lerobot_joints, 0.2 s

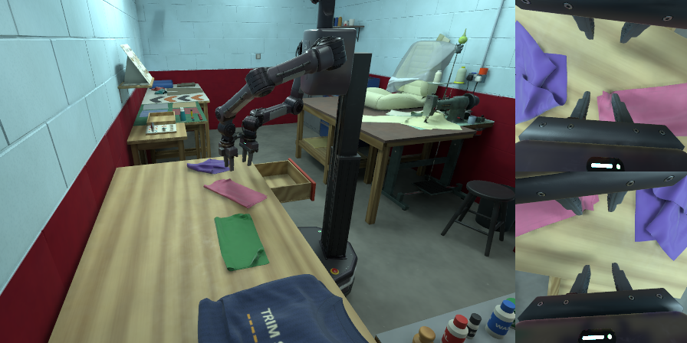R joints 10 4 -41 84 -29 -83 37, 413 12 873, 13 -2 -99, 54 -83 9, 40. L joints 73 15 -115 66 -52 0 -4, 502 71 872, -1 -11 -99, -55 83 -9, 40. Torso joints 910. Base. Camera 401 1404 1463, -3 -91 -42, -100 3 0
{"right_j1.pos": 9.8, "right_j2.pos": 4.2, "right_j3.pos": -41.2, "right_j4.pos": 83.7, "right_j5.pos": -29.1, "right_j6.pos": -82.5, "right_j7.pos": 36.7, "right_grip.pos": 36, "left_j1.pos": 72.7, "left_j2.pos": 15.2, "left_j3.pos": -115.1, "left_j4.pos": 65.6, "left_j5.pos": -51.5, "left_j6.pos": 0.1, "left_j7.pos": -3.5, "left_grip.pos": 36, "t1.pos": 910.4, "forward.pos": 0.0, "left.pos": 0.0, "turn_left.pos": 0.0}

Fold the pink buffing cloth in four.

{"right_j1.pos": 9.6, "right_j2.pos": 4.4, "right_j3.pos": -41.1, "right_j4.pos": 84.0, "right_j5.pos": -29.2, "right_j6.pos": -82.5, "right_j7.pos": 36.6, "right_grip.pos": 36, "left_j1.pos": 72.7, "left_j2.pos": 15.0, "left_j3.pos": -115.1, "left_j4.pos": 65.6, "left_j5.pos": -51.6, "left_j6.pos": 0.1, "left_j7.pos": -3.4, "left_grip.pos": 36, "t1.pos": 910.4, "forward.pos": -12.3, "left.pos": 51.1, "turn_left.pos": 3.2}
